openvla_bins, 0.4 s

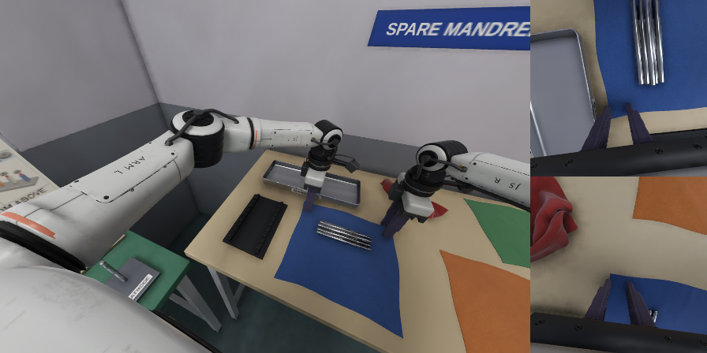R 369 157 535, 1 77 64, -39 59 -71, 32. L 153 94 610, 0 77 64, -39 59 -71, 32. Base. Head 25 40. Camera 1331, 0 -77 -64

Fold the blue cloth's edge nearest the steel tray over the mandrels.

128 132 131 128 128 128 63 128 132 131 128 128 128 63 128 128 128 128 128
